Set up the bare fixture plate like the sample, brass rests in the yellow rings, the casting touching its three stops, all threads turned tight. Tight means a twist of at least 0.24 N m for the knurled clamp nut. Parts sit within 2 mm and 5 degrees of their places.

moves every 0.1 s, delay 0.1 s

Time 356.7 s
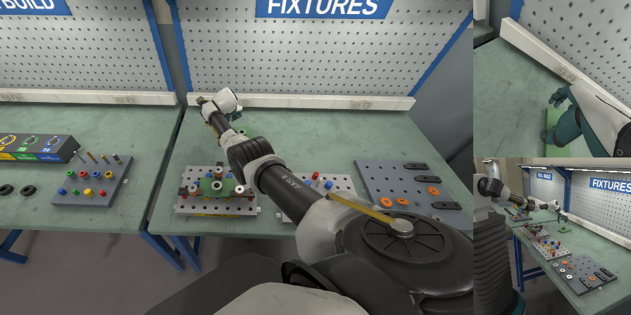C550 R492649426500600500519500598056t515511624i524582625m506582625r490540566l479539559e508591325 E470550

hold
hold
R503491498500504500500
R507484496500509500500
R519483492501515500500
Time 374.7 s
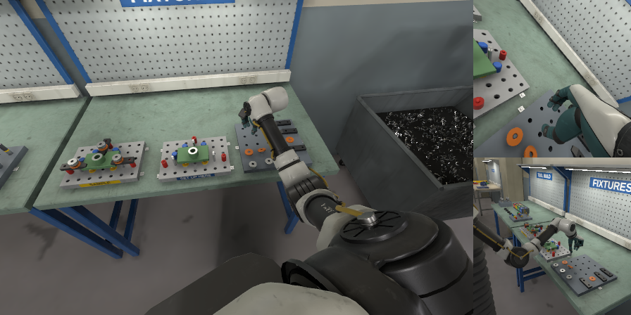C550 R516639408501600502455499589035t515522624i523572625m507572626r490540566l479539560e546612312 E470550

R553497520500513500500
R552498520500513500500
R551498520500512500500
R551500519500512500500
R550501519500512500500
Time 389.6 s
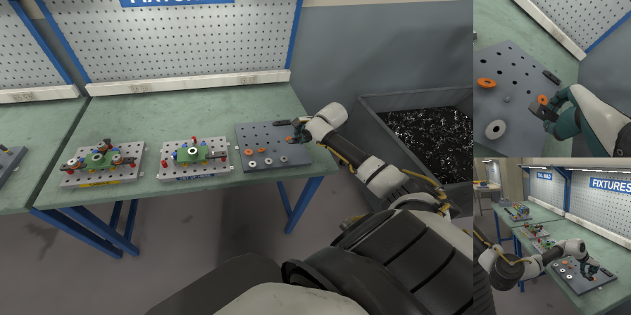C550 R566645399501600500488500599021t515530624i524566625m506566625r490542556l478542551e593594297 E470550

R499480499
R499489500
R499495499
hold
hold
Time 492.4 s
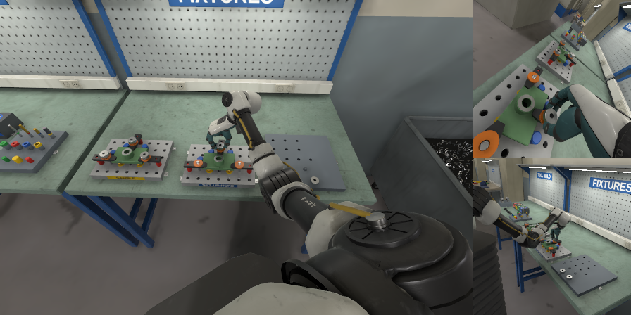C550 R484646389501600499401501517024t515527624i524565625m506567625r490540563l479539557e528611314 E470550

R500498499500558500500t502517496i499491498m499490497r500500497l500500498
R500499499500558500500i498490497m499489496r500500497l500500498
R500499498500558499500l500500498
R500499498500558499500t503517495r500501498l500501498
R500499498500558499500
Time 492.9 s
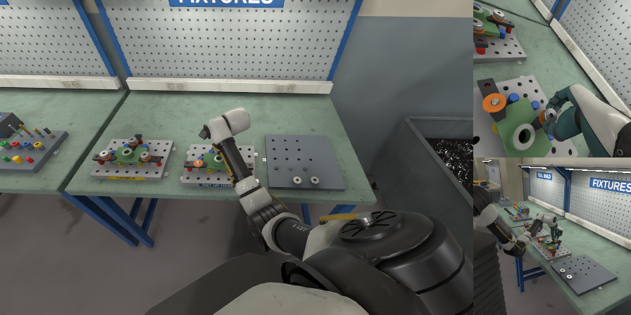C550 R484646390499600499463500593024t515527624i524565626m505566625r491540559l479540553e518622296 E470550

R501499498500558499500
R500499498499559499500t501517495r499501499l500501499
R500499498499558499500
R500498498499557499500
R500498498500553499500m501491497r500502499
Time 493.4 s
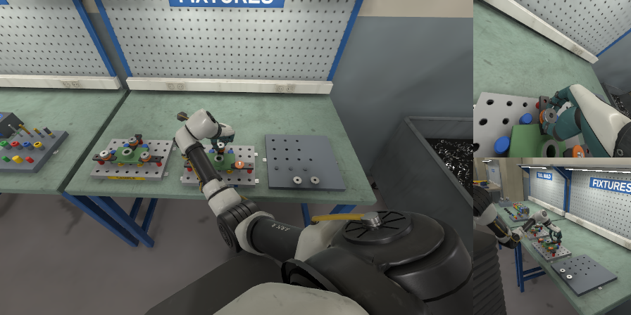C550 R484646390499600500559501580024t516527624i524565626m505566625r490541557l478542551e501615297 E470550

R500498498500549499500
R500498497500539500500t500509498i499495499m500495499r500501500
R501498497499524500500t501500500i500501500m499500500r500499500
R500498497499502500500t500498500i500502500m499502500
R500498498500477500500t500497500i500504500m499504500r500499500
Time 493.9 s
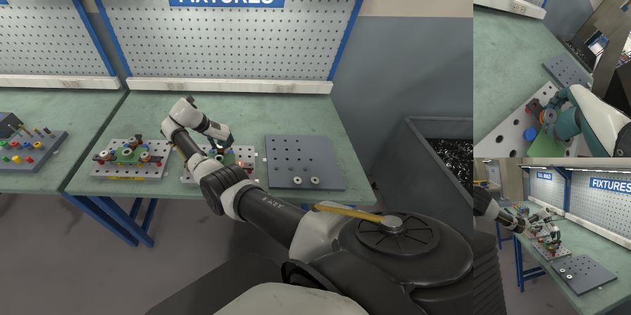C550 R484646389500600500598500519025t516526625i524566626m506566626r490542556l478542551e493598311 E470550

R500499498500461501500t500494500i500507500m500507500r500499502l500499501
R500498498500451501500t499495500i499506500m501505500r500499506l501497503
R500498499501446500500t499497500l500498505
R500499499501443500500t499500500i500501500l500499503
R500498499501443500500i500499500r500500502l500500502
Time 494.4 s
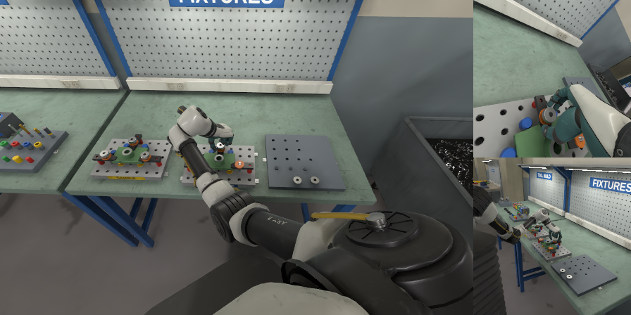C550 R484646390499600499566501575039t515520625i524574626m506573626r490540561l479539554e499613299 E470550

R500498499501442500500r500500502l501500502
R500498499501442500500r500500502
R500498499500442500500r500500502l500500502
R499498499500442500500r500500502l500500502
R499499499500442500500
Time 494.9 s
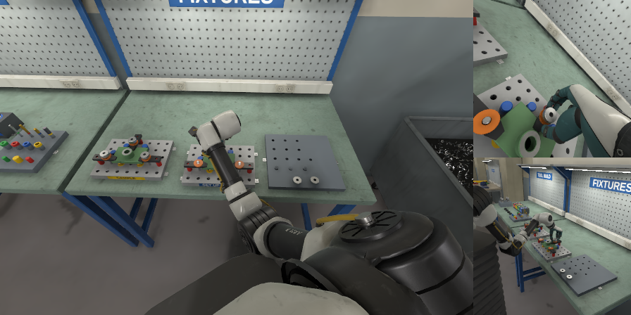C550 R484646390500600500471500596038t515520625i524573626m506573626r490541564l479539558e516622296 E470550

R499498499500442500500
R500498499499443500500
R500498499499443501500t500506500i500494500m500495500l500500501
R500498499499447501500
R500497498499451501500t500506500i500493500m500494500
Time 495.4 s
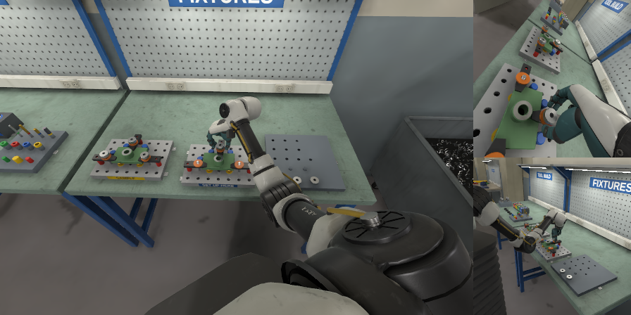C550 R483646390501600500404501526035t515522625i524572626m506572626r490541566l479539559e528614311 E470550

R499497498499459500500t500505500i500493500m500494500
R499497498499474500500t500500499i500498500m500497500
R500497498500488500500t500507498i499496498m500498498l501500499
R501497498500496500500t500515496i499494498m500496498r500500497l501500497
R501498498500505500500t501520495i499492498m500493497
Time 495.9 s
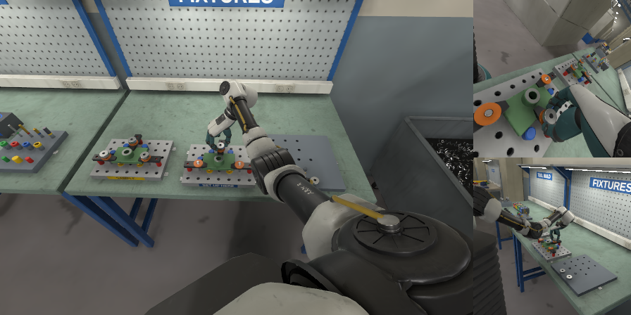C550 R484646389500600500405500468026t516525625i524566626m506567626r490541566l479539560e522599323 E470550

R500497498500523500500t500514496i499494498m500495498r500500497l501500497
R500498498500539500500t501512497r500500497l501500497
R500498498500549500500
R499498499500554500500m500494498r500500497l500500498
R499498499500557500500t503512497i499493498m500493498r500500497l500500498
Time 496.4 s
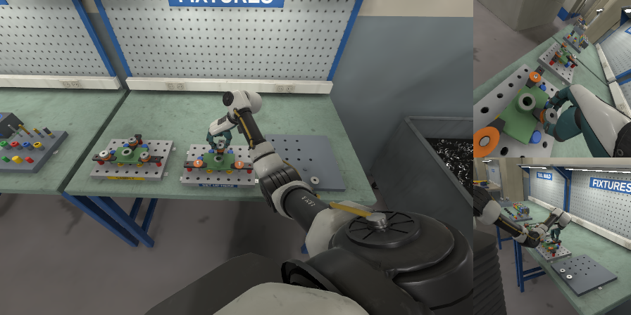C550 R484646389500600499401500513025t514527624i524566625m506568625r490540561l480539555e528611314 E470550

R499498499500558500500t503514496i499492498m500492497l500500498
R499498499500558499500t503516496i499491498m500491497r499501498l500501498
R500498498500558499500
R500498498500558499500r500501498
R500498498500558499500r500501499l500501499
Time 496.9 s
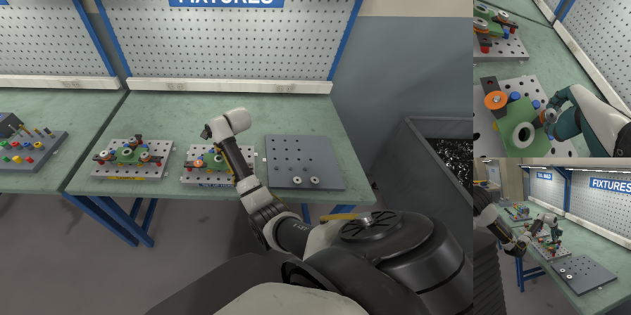C550 R484646390499600499459501591024t515528624i525566626m507567625r490541558l479540552e519622297 E470550

R500498499500558499500
R500498499500558499500
R500498498500557499500i498490497r500501499l500501500
R500498498500558499500
R500498498499554499500
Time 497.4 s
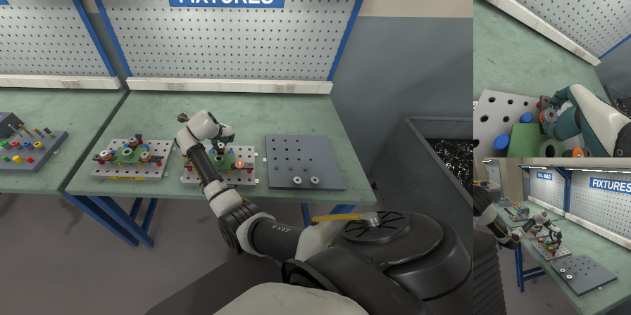C550 R484646390499600500556501583024t516527624i525566626m507567625r490542556l478541551e501616297 E470550

R500498498499550499500
R500497498500541500500
R501497498500523500500t501512497i498493498m499494498r499501500
R501497498500508500500m499495498
hold
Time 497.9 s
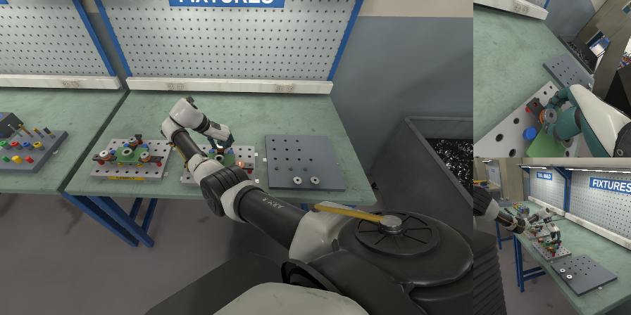C550 R484646389500600500598500522024t515527624i525565625m506567625r490543556l478542551e493599310 E470550

Rt502515496i498492498m500494498
Rt501514496i498493498m500495498
R500498498500502500500t500506499i499497500m500498500
R500498498500503500500t500499500i500501500m500501500
R500498498500490500500t500497500i500503500m500503500
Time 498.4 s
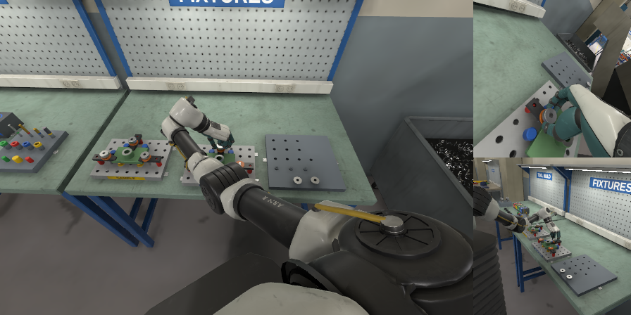C550 R484646389500600500598500519025t516526625i524566626m506566625r489543556l478542551e493598311 E470550

R500498498500471500500t500496500i500504500m500505500
R499499498500457501500t499495500i500506500m500507500r500498503l501498502
R500498498501450501500m500504500r500499503l500499503
R500498499501445500500t499498500r500498507l501498505
R500498499501442499500l500499504
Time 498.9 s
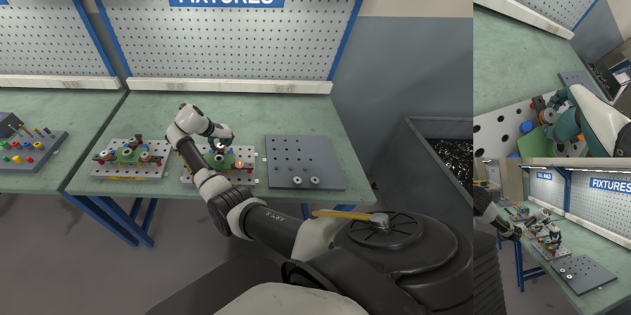C550 R484646390499600499576501565037t516520625i524572626m506573625r490542558l478541553e498611301 E470550

R500498499500442500500r500500504
R500499499500442500500r500500502l500500502
R500498499501443500500t500501500r500500502
R499498499501442500500l501500502
R499498499500442501500
